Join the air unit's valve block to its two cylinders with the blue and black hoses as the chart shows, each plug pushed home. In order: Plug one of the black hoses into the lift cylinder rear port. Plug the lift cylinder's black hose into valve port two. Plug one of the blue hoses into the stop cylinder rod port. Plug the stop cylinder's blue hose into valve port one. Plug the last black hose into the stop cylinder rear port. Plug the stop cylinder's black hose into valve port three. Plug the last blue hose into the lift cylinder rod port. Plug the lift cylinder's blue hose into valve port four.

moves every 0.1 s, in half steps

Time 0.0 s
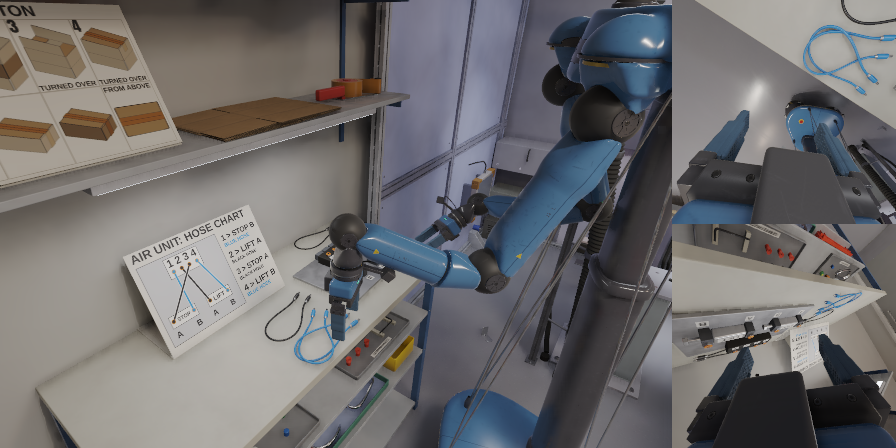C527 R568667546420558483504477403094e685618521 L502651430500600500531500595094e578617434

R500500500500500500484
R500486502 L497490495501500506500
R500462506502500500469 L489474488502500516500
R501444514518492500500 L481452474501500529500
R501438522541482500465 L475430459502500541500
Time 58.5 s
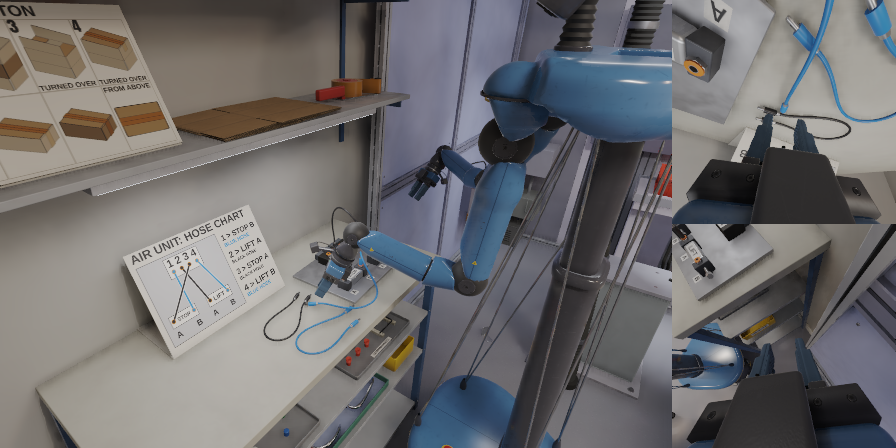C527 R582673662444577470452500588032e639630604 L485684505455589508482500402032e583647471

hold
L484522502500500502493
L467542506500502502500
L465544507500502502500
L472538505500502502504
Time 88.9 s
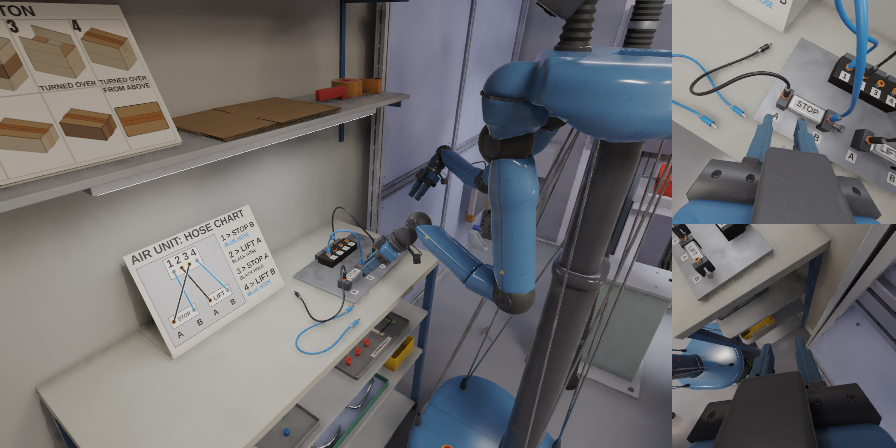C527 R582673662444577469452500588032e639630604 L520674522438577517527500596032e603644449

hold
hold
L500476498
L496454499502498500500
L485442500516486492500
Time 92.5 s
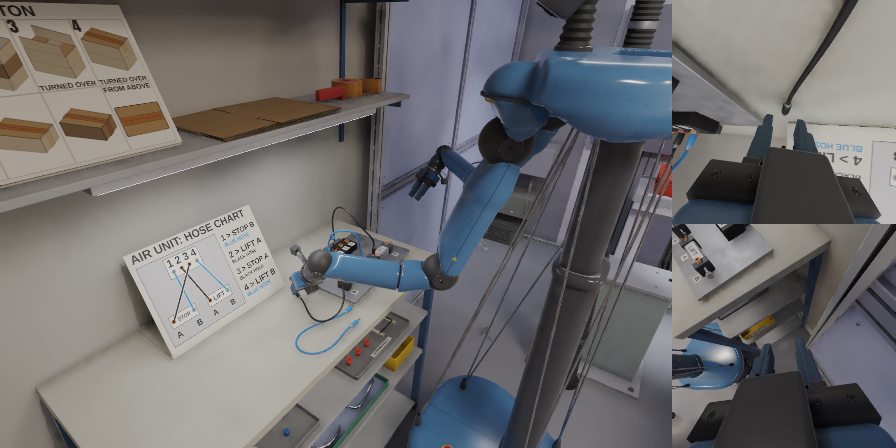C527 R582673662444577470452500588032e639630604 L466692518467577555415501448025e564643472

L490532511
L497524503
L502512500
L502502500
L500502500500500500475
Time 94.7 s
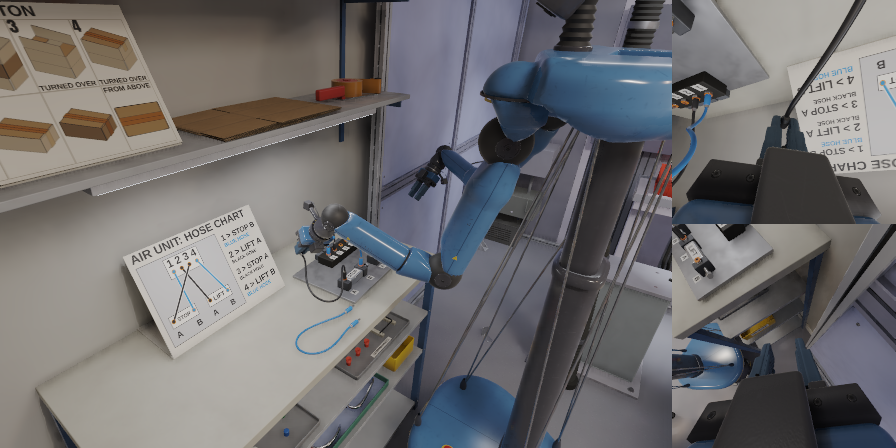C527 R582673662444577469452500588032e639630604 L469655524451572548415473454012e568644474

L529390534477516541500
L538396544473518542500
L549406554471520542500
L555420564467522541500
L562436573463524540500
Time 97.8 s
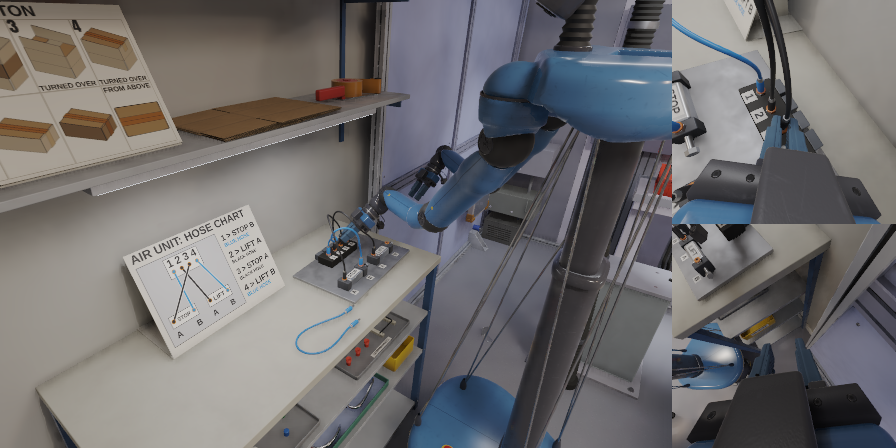C527 R582673662444577470452500588032e639630604 L502681582427565477470500595012e570627522

L500510500
L500512500
L500514498
L500514498
L500514498
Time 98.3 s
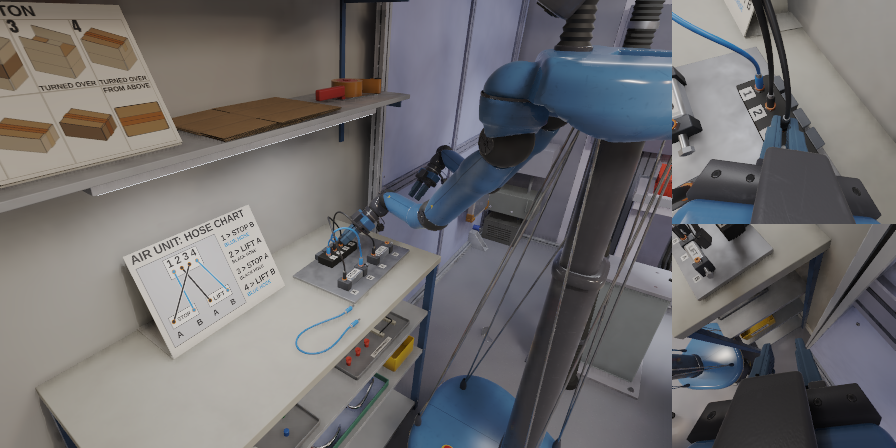C527 R582673662444577470452500588032e639630604 L502684582427564477470500595012e570626523

L500516498
L500520498
L500524498
L500524498
L500518498
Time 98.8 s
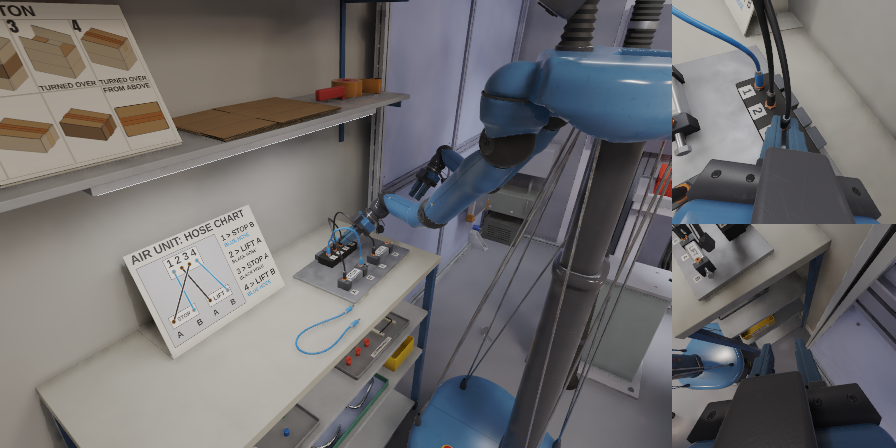C527 R583672662444577470452500588032e639630604 L502685582426563476469500595012e570625524

L499514496
L499510496
L499504496
L500500498
L500498498
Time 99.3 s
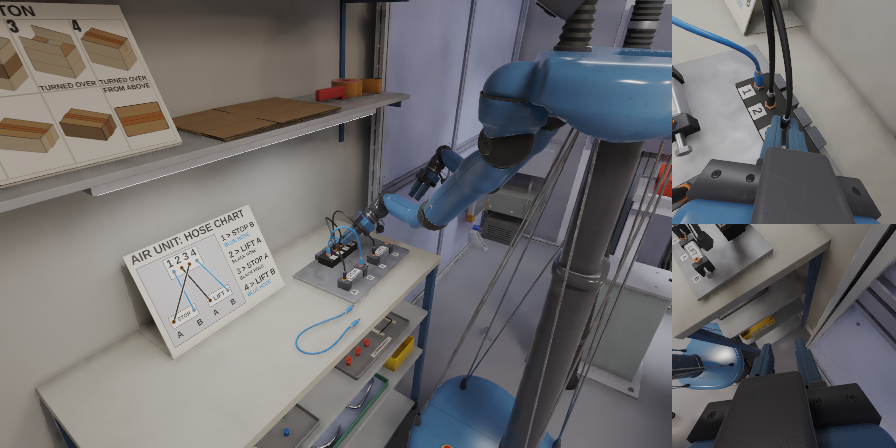C527 R582673662444577469452500588032e639630604 L502685582427564477470500595012e570626523

L500496498
hold
hold
L501498498
L501500498500500502515
L501500498500500502513
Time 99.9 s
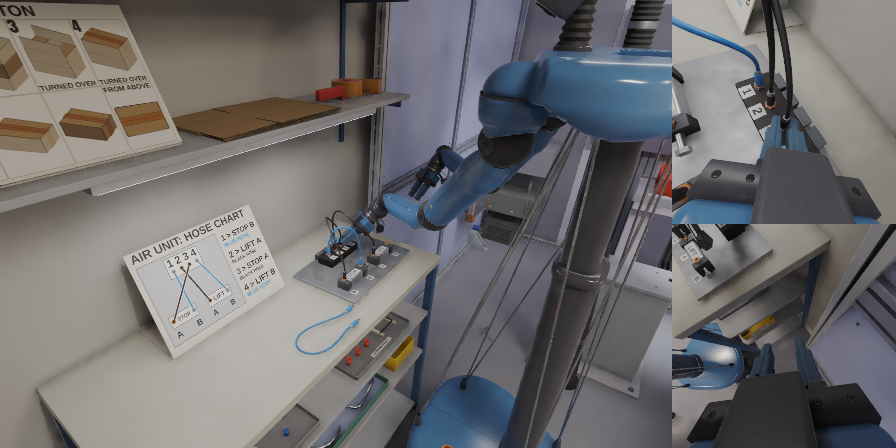C527 R582673662444577469452500588032e639630604 L502685582427564477470500595012e570627522

hold
hold
hold
L507496502
L518492506
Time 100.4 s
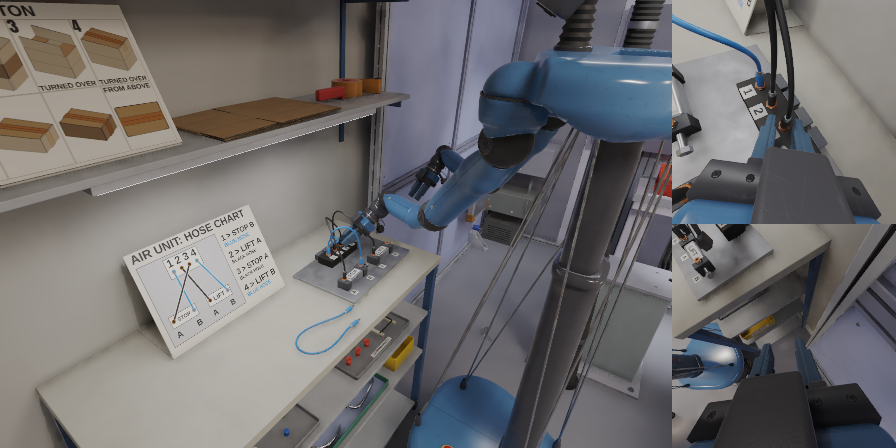C527 R582673662444577469452500588032e639630604 L502685582427564477470500595025e570627522

L532484511500500498500
L543476514501500496508
L553468515503500489500
L555462515505500480500
L538464511507500478500
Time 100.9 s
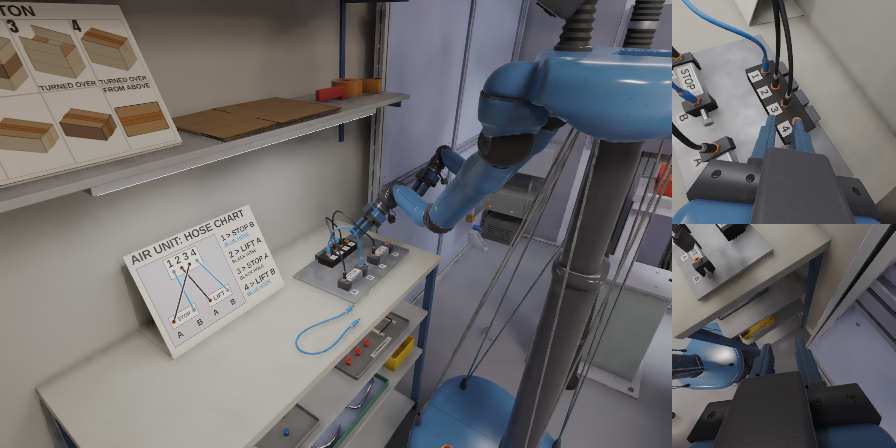C527 R582673662444577469452500588032e639630604 L515677586433571479470500595025e575628521

L520470505504500483500
L507484502502500491500
L500494502
hold
hold
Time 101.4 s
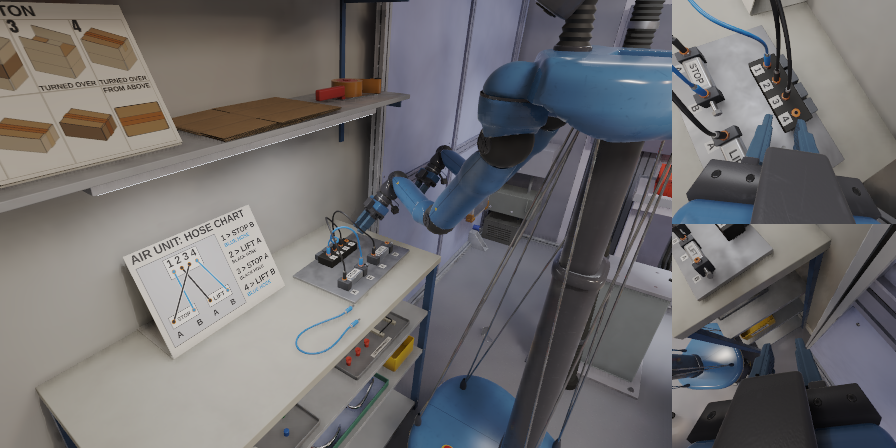C527 R582673662444577469452500588032e639630604 L517673587439577481470500596033e574629521

hold
hold
R500496500 L500496498
R500484500e500484500 L500484500e500482500
R500466500e500466500 L500466500e499464502
R500452500e500458500 L500452500e500456502
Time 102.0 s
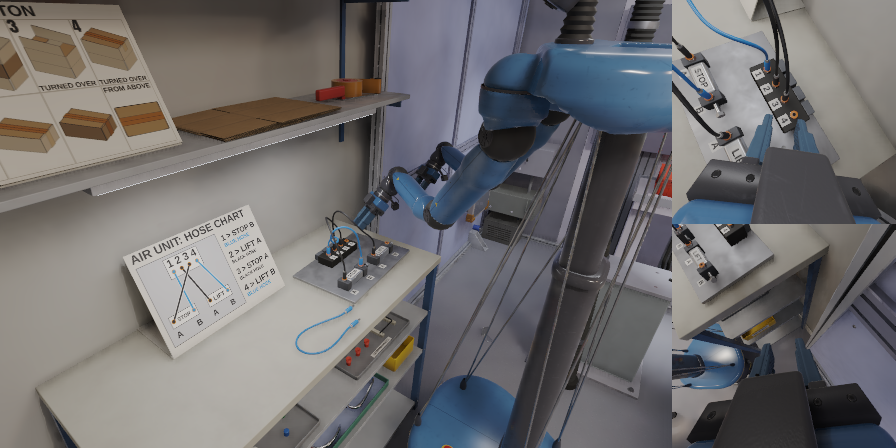C527 R582667662444577470452500588032e639627604 L517668587439576481470500595033e574625521

R501450498e500460500 L501450498e500460500
R501452498e500460500 L501452498e500460500
R500458500e500458500 L500458500e500458500
R500460500e500458500 L500462500e499458502
R500468500e500460500 L500470500e500458500
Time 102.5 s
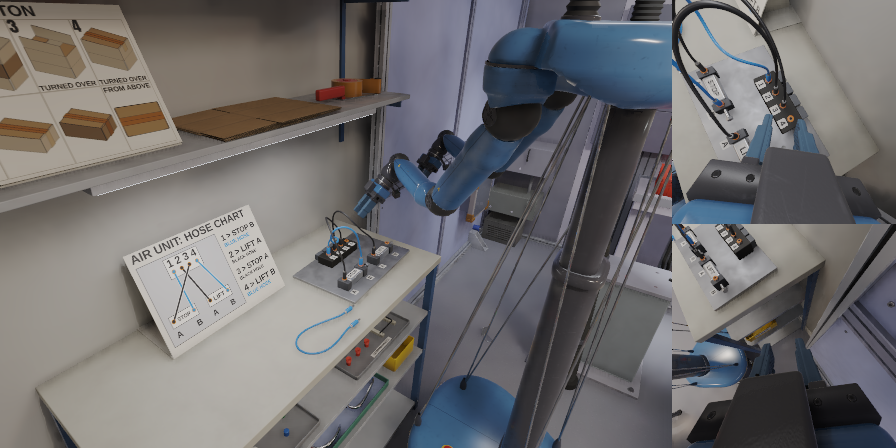C527 R582655662444577470452500588032e639615604 L517656587439576481470500595033e574614521

R500484500e500472500 L500484500e500472500
hold
hold
hold
hold
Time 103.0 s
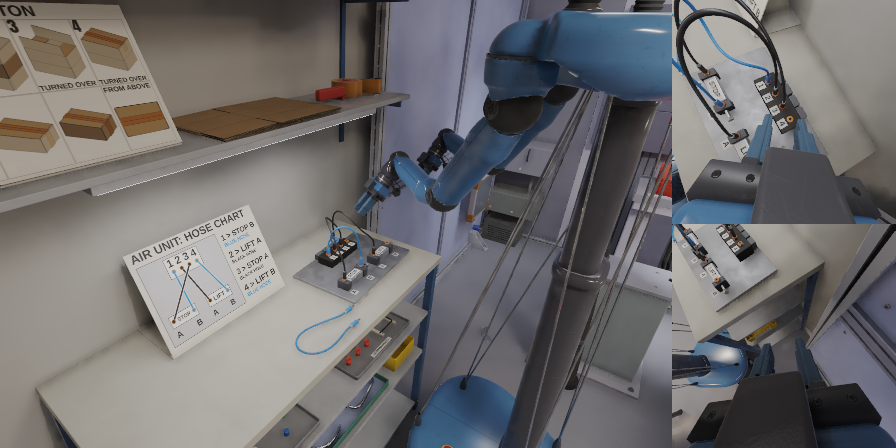C527 R582654662444577470452500588032e639612604 L517655587439576481470500596033e574610521

L507478496
L516456490504500499500
L528452479517502494500
L535458467532504488500
L536474454547504482500
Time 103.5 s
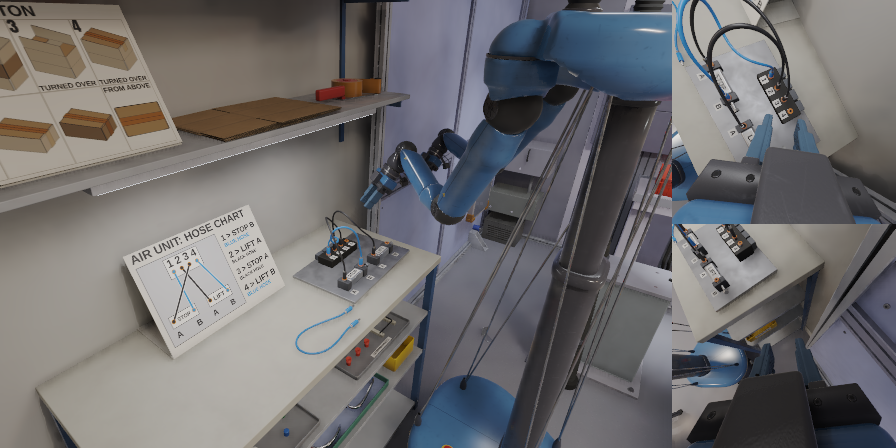C527 R582654662444577469452500588032e639612604 L524645582444582496472485595033e577616512

L535490444556506478500
L533508436560506475500
L531520433561504472500
L529532425558504469500
L525542418555502466500
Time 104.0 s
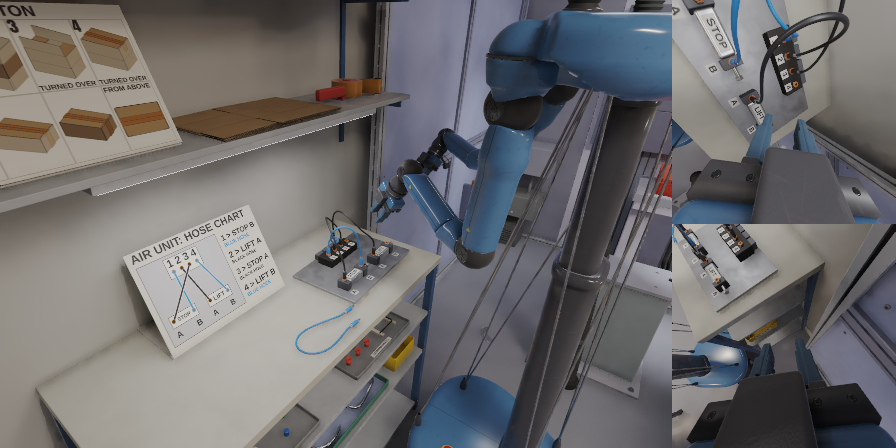C527 R582654662444577469452500588032e639612604 L532650563468583545466445576033e586628474

L517548411551500465500
L508550407543500465500
L497550406531498467500
L489552406523498467500
L480552404512498466500
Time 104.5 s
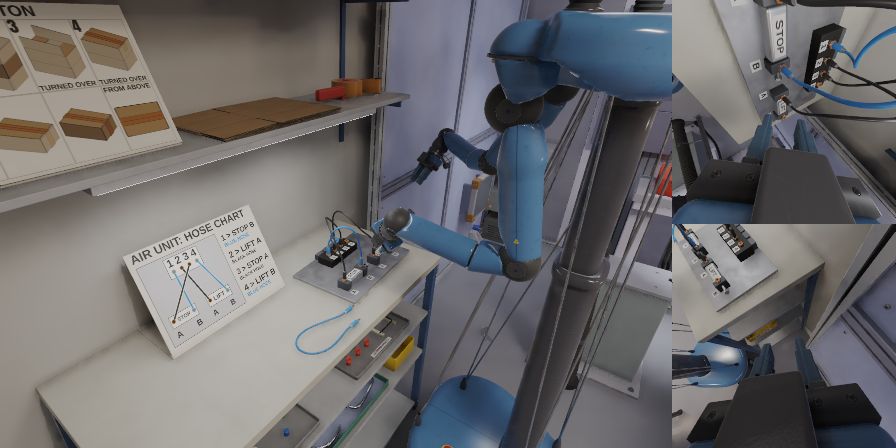C527 R582654662444577470452500588032e639612604 L532664536492571570445438556033e607626458

L473550402504498466500
L465546402496498468500
L460544399490498468500
L454538398482500469500
L449534397476500471500
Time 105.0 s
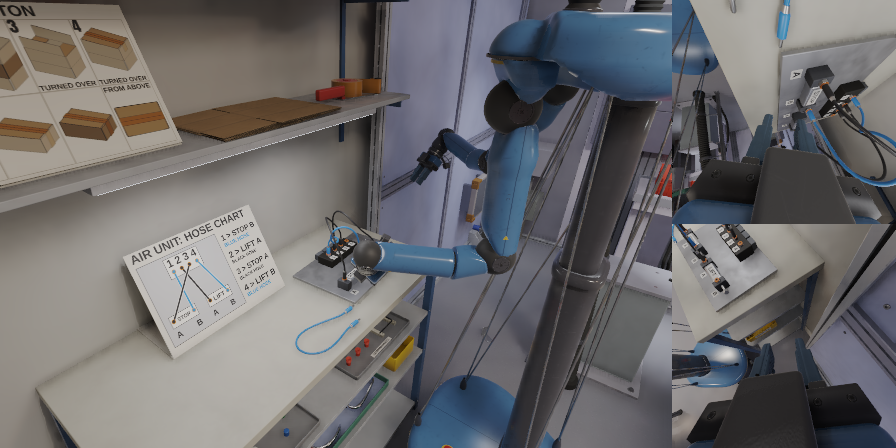C527 R582654662444577470452500588032e639612604 L521675509512574566429460558033e596628468

L447530396472500470500
L445526396467500469500
L447524402466500471500
L453524411467502475500
L467524434475502482500
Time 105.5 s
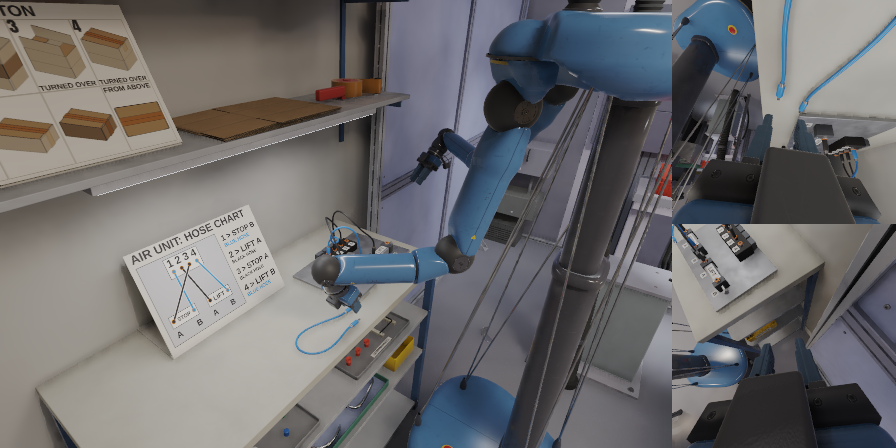C527 R582654662444577470452500588032e639612604 L508683483532583545423495564033e570626466

L484522461483502490500
L495514481
L499504494
hold
hold
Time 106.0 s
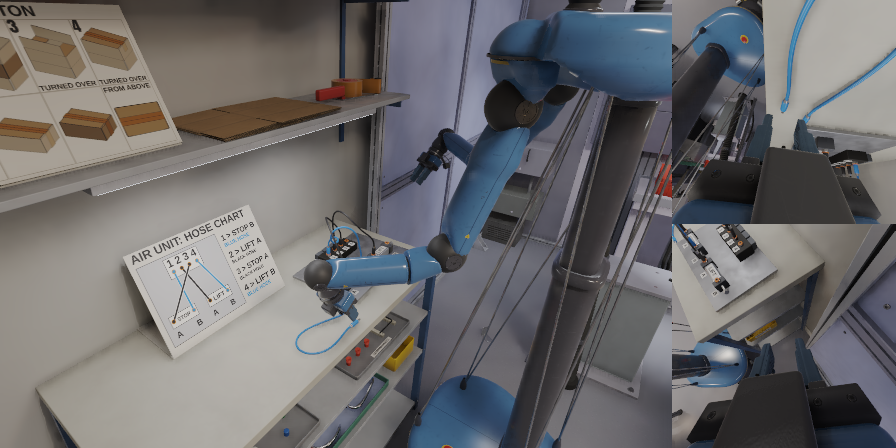C527 R582654662444577470452500588032e639612604 L506685480534585541423500564033e565625465

L509522512500502500493
L520544524500504500500
L523546525500504500500
L517538520500504500500
L511532510
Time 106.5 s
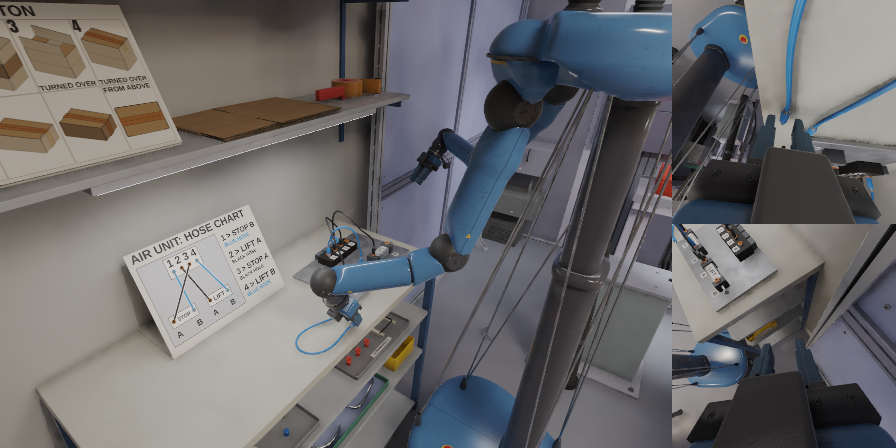C527 R582654662444577470452500588032e639612604 L511696485536585539426501567026e567626467

L505524503
L500514500
hold
hold
L498500499498500500475
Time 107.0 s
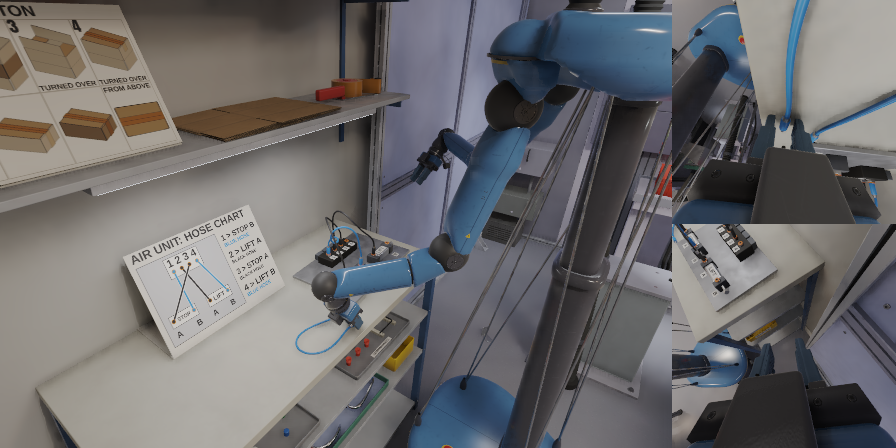C527 R582654662444577470452500588032e639612604 L511698485536585539426500567026e566625467

hold
L500500500
hold
hold
hold
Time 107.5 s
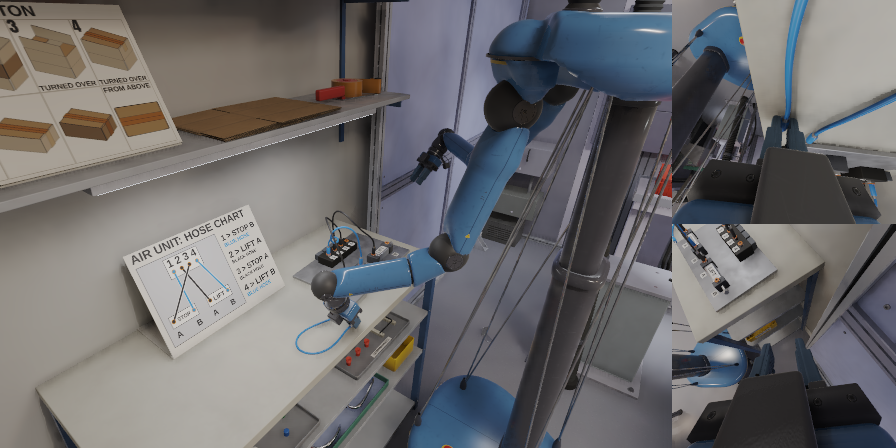C527 R582654662444577470452500588032e639612604 L511698485536585539426501567011e567626467

hold
hold
hold
L516486508
L537470517
L562452532
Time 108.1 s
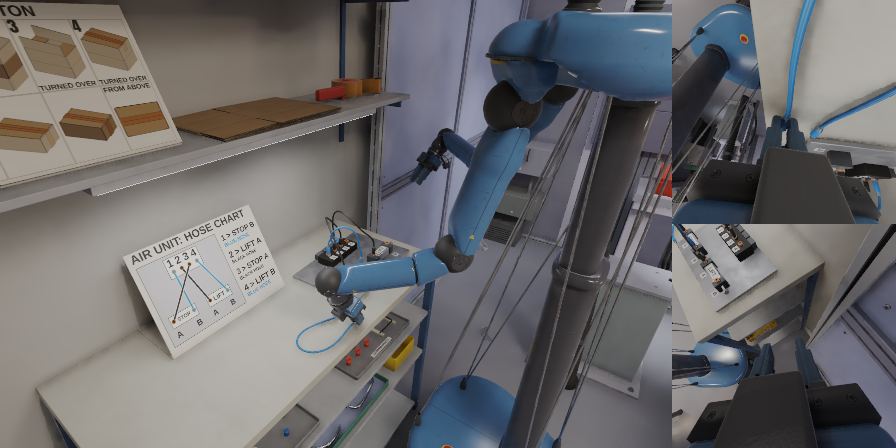C527 R582654662444577470452500588032e639612604 L515695487536585539426501567011e572627468

L579438544502500500500
L587434552
L586436557
L586442563
L585446567
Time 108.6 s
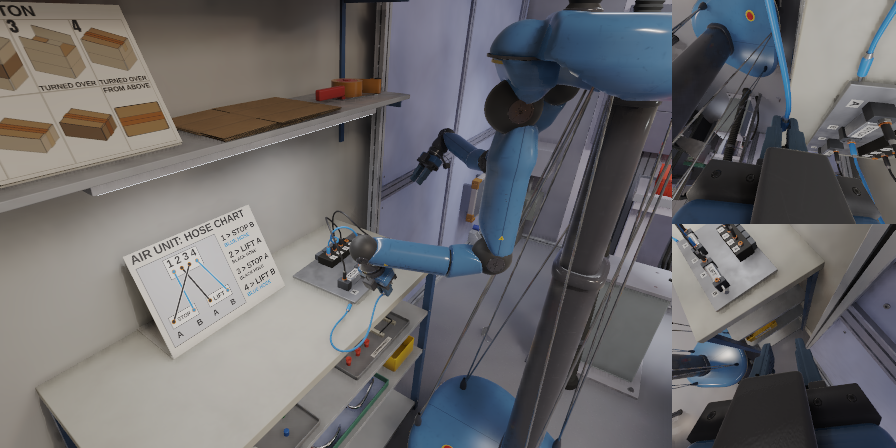C527 R582654662444577469452500588032e639612604 L537678501535585539426500567011e596628467

L586448571502500500500
L585452576502502501500
L582456580509510512500
L577462586514516523500
L574466591518524531500
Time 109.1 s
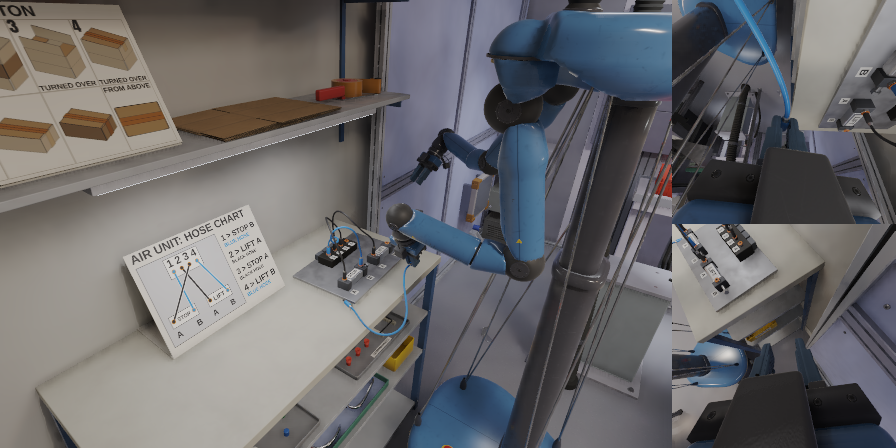C527 R582654662444577469452500588032e639612604 L560666522529587540431490571011e609625455

L571470594522530532500
L566478599525538533500
L559486603524546537500
L548496599522550540500
L534502593520552540500
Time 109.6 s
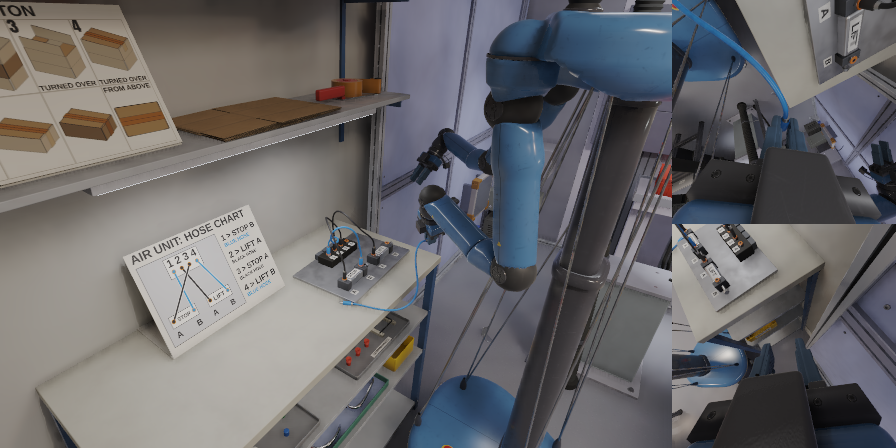C527 R582654662444577470452500588032e639612604 L577661548516586549471457585011e597625447

L517510582517550545500
L502516572516548548500
L486520561515546552500
L473524550512542555500
L461526543511536559500
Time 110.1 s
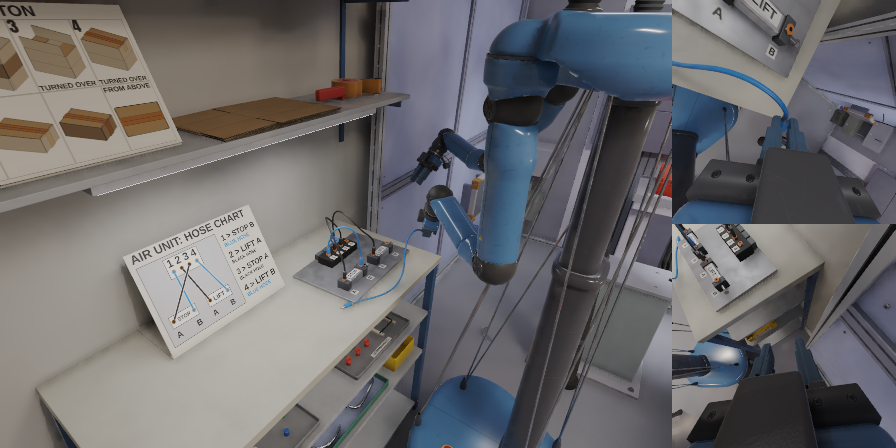C527 R582654662444577470452500588032e639612604 L576666567500583556532447578011e591627456

L452528537510532564500
L442526531508528566500
L435526527508524566500
L430524526507518568500
L426522527507514568500
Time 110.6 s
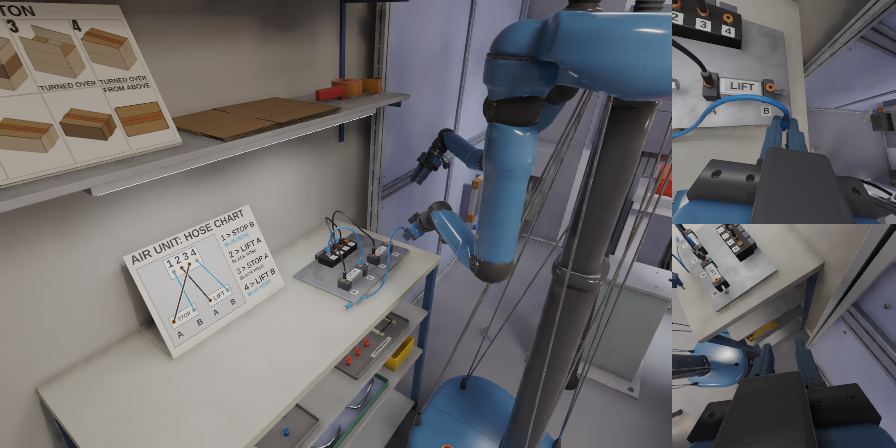C527 R582654662444577470452500588032e639612604 L560674576468568566575475562011e590628458

L430516534504512559500
L436512541503508545500
L455506542502502524500
L476502537
L491498521500500502500
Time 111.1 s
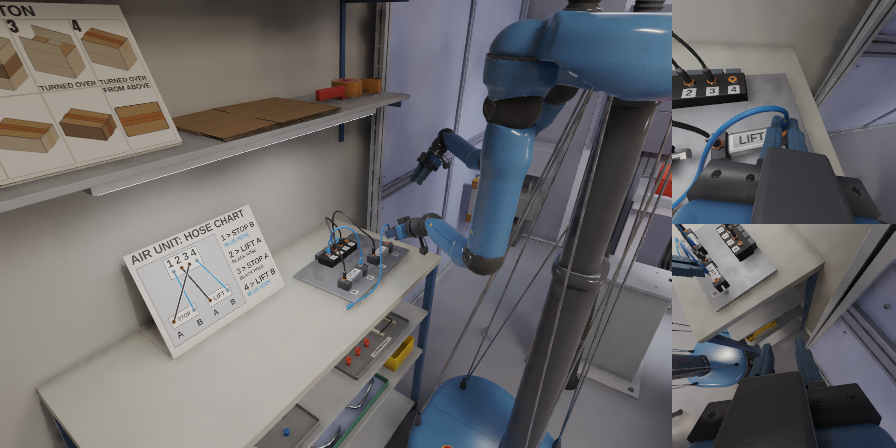C527 R582654662444577470452500588032e639612604 L546677586452553570582500557011e589628468

hold
hold
hold
hold
hold
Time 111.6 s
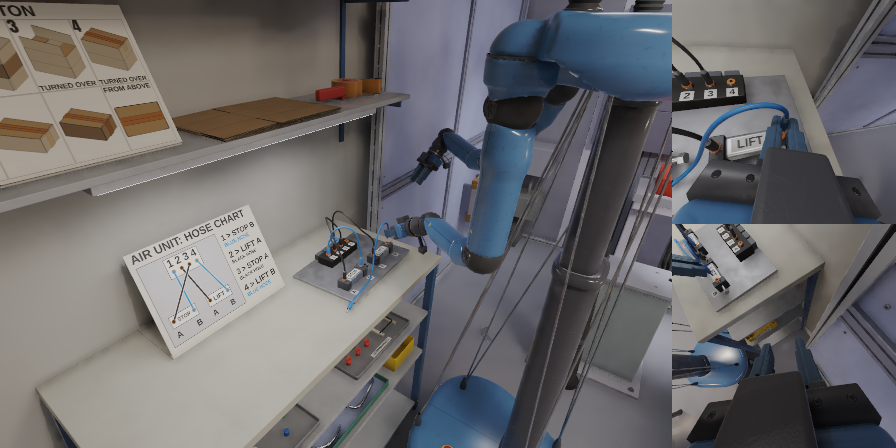C527 R582654662444577470452500588032e639612604 L546676586452553570582500557011e589628469

hold
hold
L500502500
L500508500
L500510498
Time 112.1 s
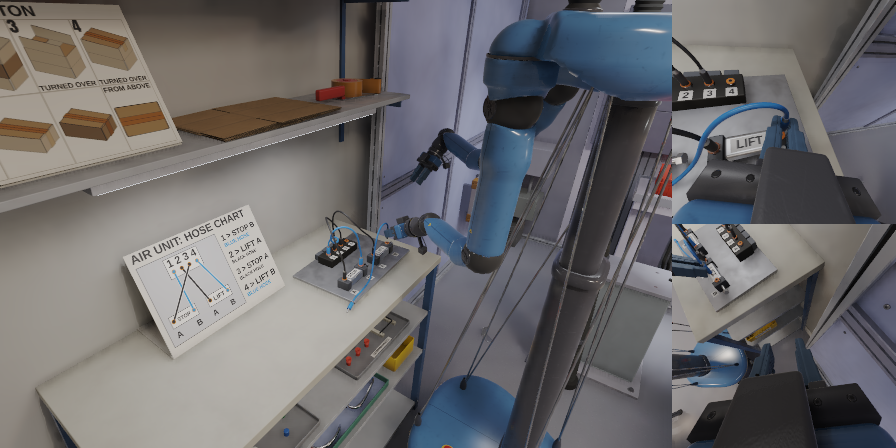C527 R582654662444577470452500588032e639612604 L546677587452553570582500557011e589628469

L500510498
L500512500
L500512500
L502510500
L502510500
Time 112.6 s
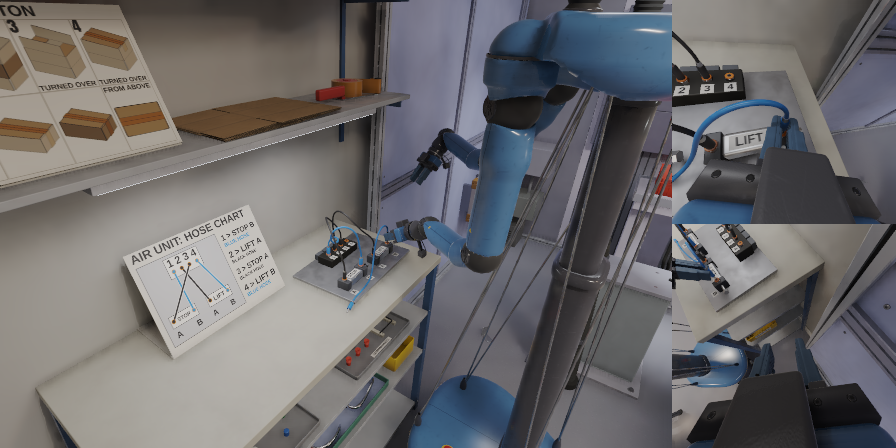C527 R582654662444577470452500588032e639612604 L546680586452553570582500557011e589628470

L500510500
L500510500
L500512500
L500514500
L500516500
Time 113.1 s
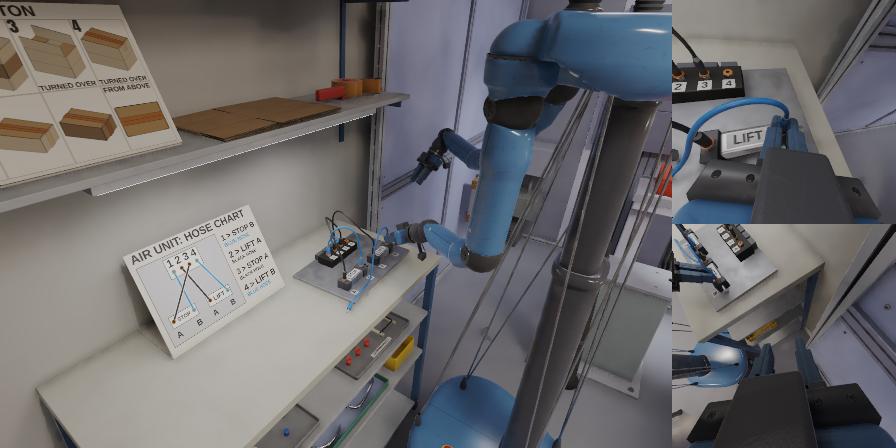C527 R582654662444577470452500588032e639612604 L546683586451552570582500557011e588628470

L500516500
L500520500
L500524500
L500522500
L500516498
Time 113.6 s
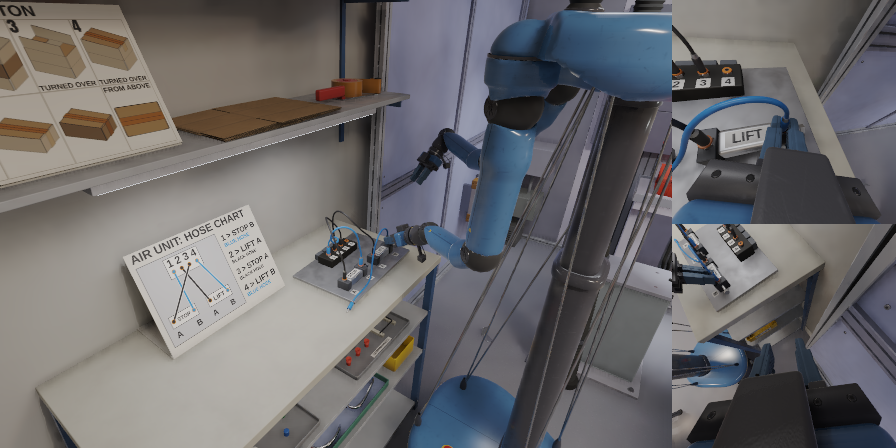C527 R582654662444577470452500588032e639612604 L546684586451551571582500557011e588628471

L500510498
L500506498
L500502500
L500498500
L500496500
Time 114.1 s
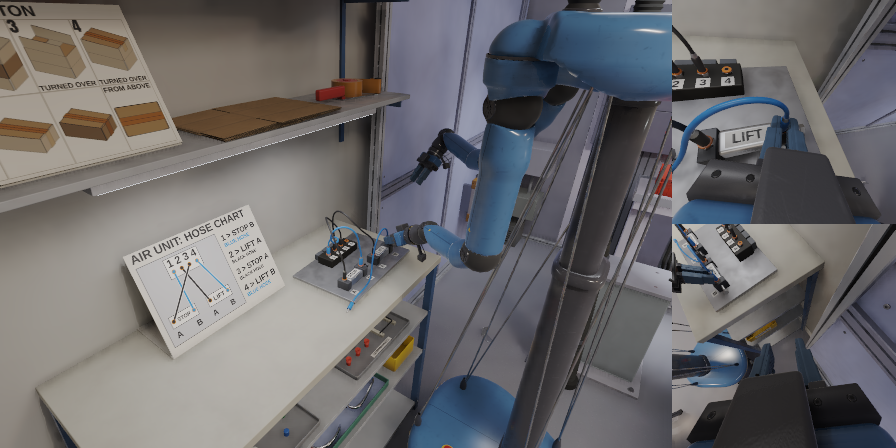C527 R582654662444577469452500588032e639612604 L546684586452553570582500557011e588628471

hold
hold
hold
L500498498500500500515
L500500498500500500513
hold
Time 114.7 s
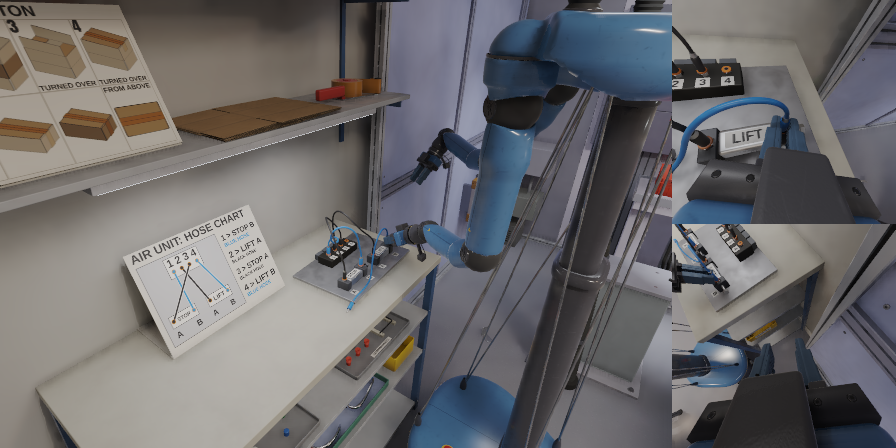C527 R582654662444577470452500588032e639612604 L546684586452553570582500557020e588628471

hold
L501500498
L506496492
L513488484
L520480472
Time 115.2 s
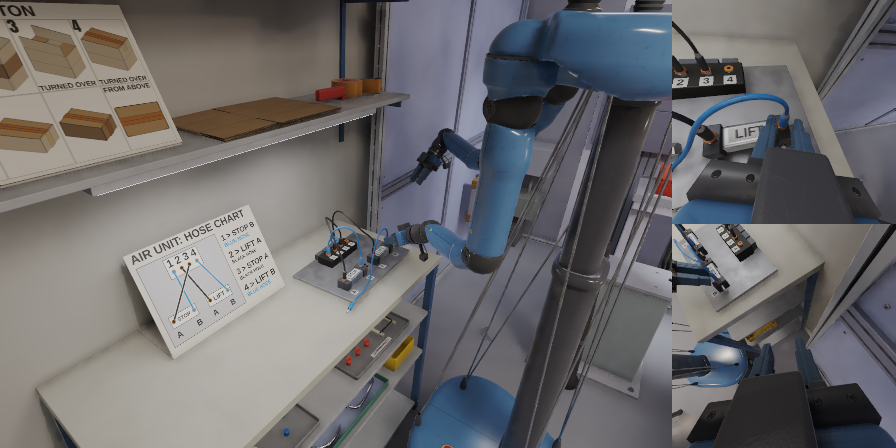C527 R582654662444577469452500588032e639612604 L547682584452553570582500557024e589628468

L525470461495500497508
L528456456485500489500
L529444458475500482500
L523438467470500481500
L517436479472500480500
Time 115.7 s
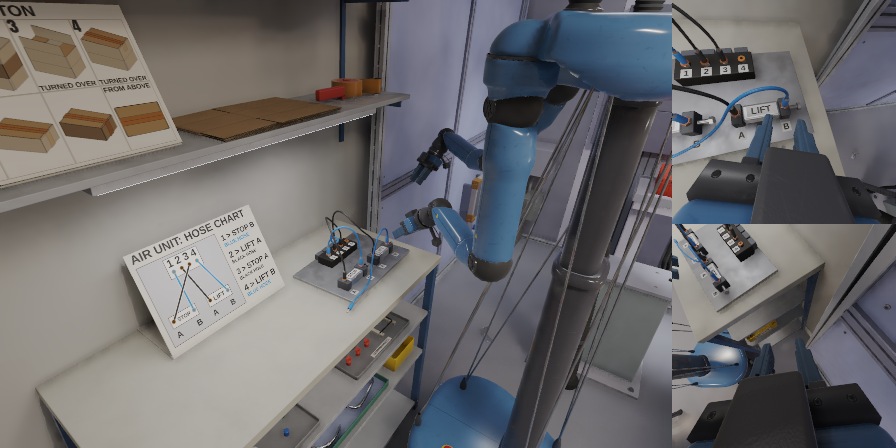C527 R582654662444577470452500588032e639612604 L554668573460571558582500557032e590628460

L508444492480500486500
L501458498490500494500
L500478500
L500492500498500499500
L500498500
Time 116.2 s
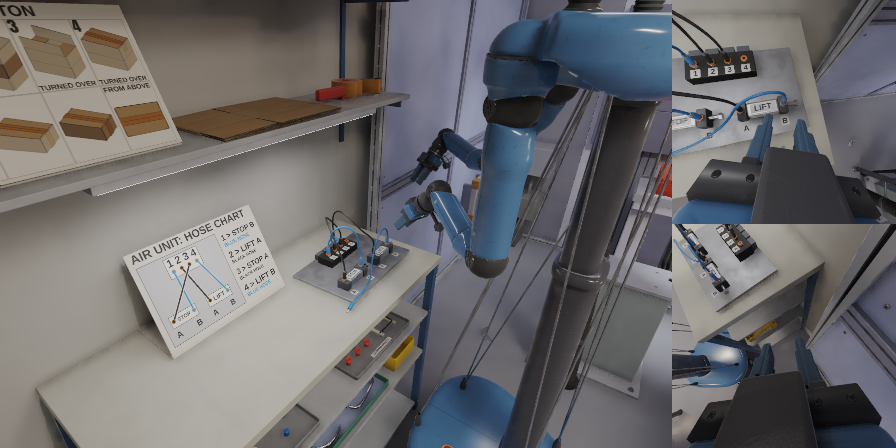C527 R582654662444577470452500588032e639612604 L555661573463577553582500557032e590628464

hold
hold
hold
R502496475 L486488485
R501492448 L469478467
R492490418495506497500 L454470441495500495500
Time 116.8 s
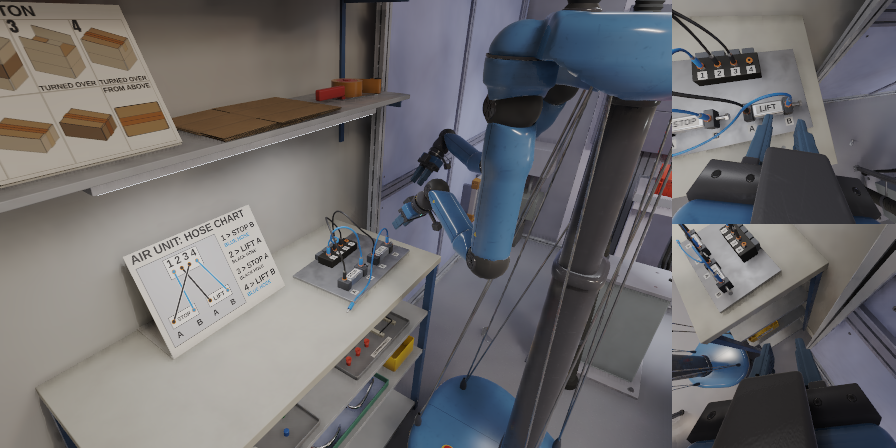C527 R582654657444577470452500588032e640615599 L552659570464577552582500557032e590628462

R481488393490514492500 L443466421489500490500
R474492389480532484500 L438468408485500491500
R470494396469546477500 L437472404486500495500
R468496407463552474500 L436476403485498498500
R468498413463554474500 L438478402485496500500
